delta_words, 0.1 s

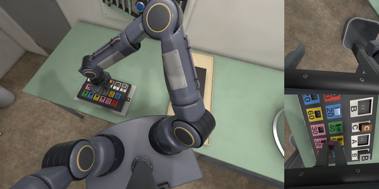R -196 635 299, 0 100 0, 37 0 93, 11. L -496 388 16, 0 100 0, 94 0 35, 110. Base. Head -15 66. Camera 744, 0 91 40, 100 0 0

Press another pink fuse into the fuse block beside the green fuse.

R left 30 down 17 near 15 ccw 2 close 11 L right 0 B500500500
